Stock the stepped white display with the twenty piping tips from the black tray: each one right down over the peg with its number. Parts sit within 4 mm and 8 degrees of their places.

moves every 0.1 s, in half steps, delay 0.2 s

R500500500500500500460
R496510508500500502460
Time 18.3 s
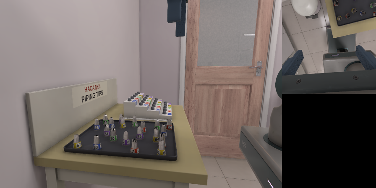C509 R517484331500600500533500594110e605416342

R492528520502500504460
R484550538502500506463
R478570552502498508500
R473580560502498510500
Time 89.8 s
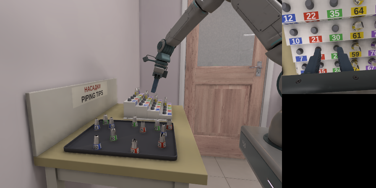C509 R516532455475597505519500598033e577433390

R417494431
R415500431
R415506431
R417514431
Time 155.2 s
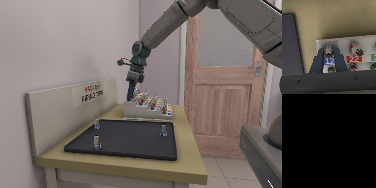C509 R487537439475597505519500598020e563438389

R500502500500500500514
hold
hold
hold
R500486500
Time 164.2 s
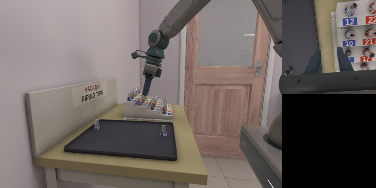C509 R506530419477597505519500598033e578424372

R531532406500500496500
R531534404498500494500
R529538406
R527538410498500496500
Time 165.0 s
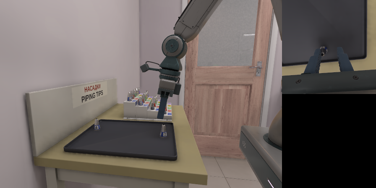C509 R518544381482598504519500598033e581419357

hold
hold
R500500500
R500504500
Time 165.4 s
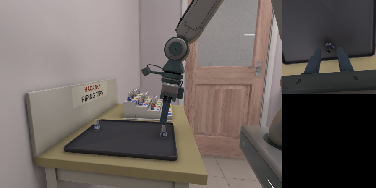C509 R519546378483598504519499598033e581419357

R502528500
R502550500
R502552498
R500538498
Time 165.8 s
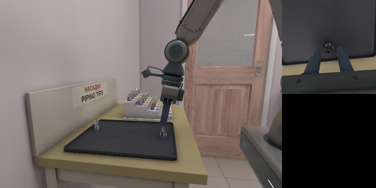C509 R519549378483598504519500598033e579420358

R502520500
hold
R500500500
hold
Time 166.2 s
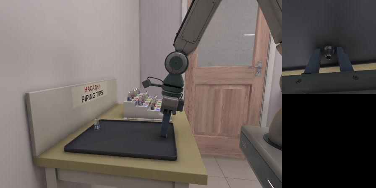C509 R519556378483599504519500598033e572423361

R500500500500498500483
hold
R500500500
hold
hold
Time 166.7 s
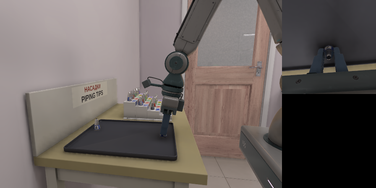C509 R519556378483598504518500598019e572423362

hold
R500496500
R500478500
R500458506
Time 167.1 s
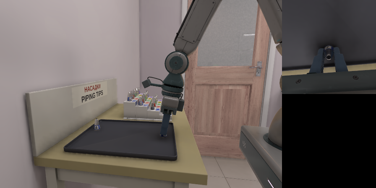C509 R519556378483598504518500598019e572423361

R498444536
R493444568
R491454592498500500500
R493462600
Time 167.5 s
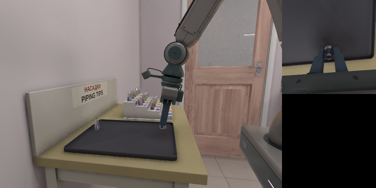C509 R519547382483598504518499598019e578420359

R493470602
R491476602
R491486604
R493492606
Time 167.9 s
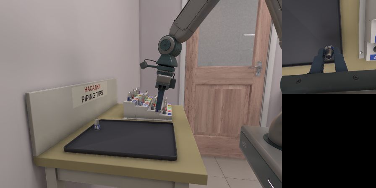C509 R517540402483599503518500598019e581421365

R493500604
R493510600
R493518582
R496520558
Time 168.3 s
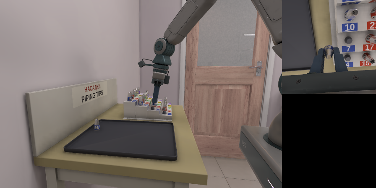C509 R516538423483599503518500598019e578425375

R498510530
hold
R500500500
hold
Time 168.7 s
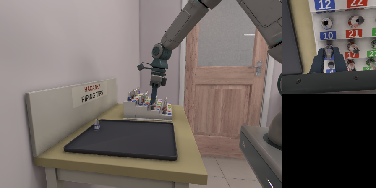C509 R515541434483599503518500598019e575430384

R500502500
R500512500
R500522500
R498526500
R498520500
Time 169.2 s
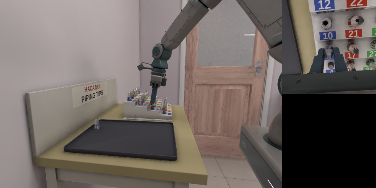C509 R515542434483599503519500598019e575430384

R500512500
hold
hold
R500502500500502500514
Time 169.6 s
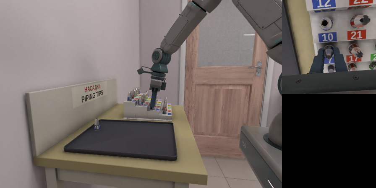C509 R515546434483599503518500598019e573431386

hold
R500502500500500500500
hold
R500486500
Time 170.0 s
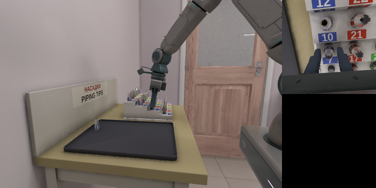C509 R515547434483599503519500598033e573431386

R500462500
R488438492
R468422478500500502500
R442432460
R422458447500500502500
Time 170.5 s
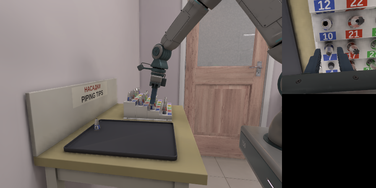C509 R514540434483598503519500598033e575429383

R409490439500500504500
R405510437
R407520437502500504500
R409528437502500504500
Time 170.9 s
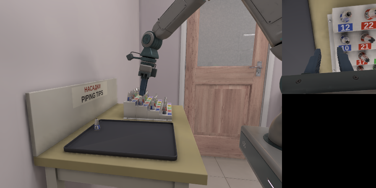C509 R500531424481598503519500598033e572428377

R409532439500500506500
R411536439500500506500
R410538441
R413538439502500504500
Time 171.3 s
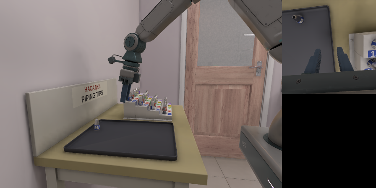C509 R481536411479598504519500598033e560432375

R420534447502500504500
R438526457500500504500
R462516474
R484506488500500502500
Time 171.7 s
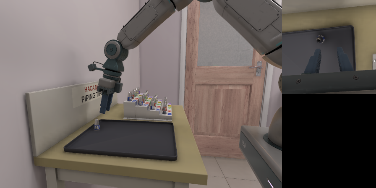C509 R463543399476597505519500598033e548439372

hold
hold
hold
R498526502
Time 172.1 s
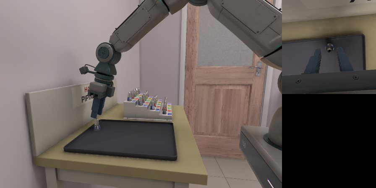C509 R458546395475597505519500598033e544442371

R498550502
R498556502
R500538502
R502520500
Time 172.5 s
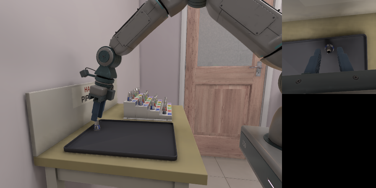C509 R458550396475597505519500598033e542444372

hold
hold
hold
R500500500500500500483
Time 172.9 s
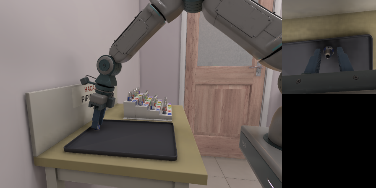C509 R458556396475597505519500598033e540446373

R500500500
hold
hold
hold
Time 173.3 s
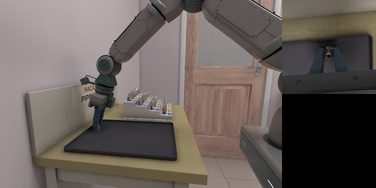C509 R458556396475597505519500598019e540446373

hold
R500496500
R500476500
R506450502
R532432516
R564432533
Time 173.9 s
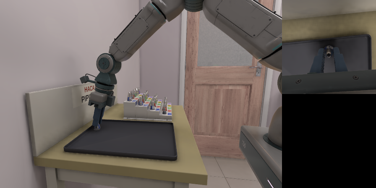C509 R458553396475597505519500598017e541445372

R588440545
R596452547
R600464549
R602472551
